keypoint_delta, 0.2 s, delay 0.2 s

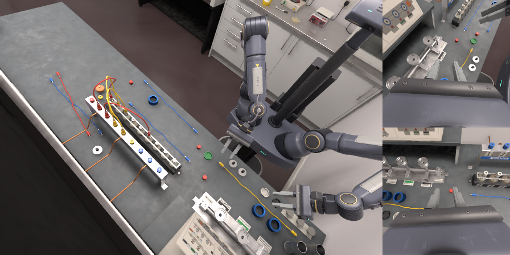R 301 741 351, -39 70 -60, -84 0 54, 32. L 470 717 160, -68 70 21, 29 0 96, 32. Base. Camera 956, 16 84 53, 98 -18 0

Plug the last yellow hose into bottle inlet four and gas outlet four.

R500500494508517517505510511 L504501498514517485517515503
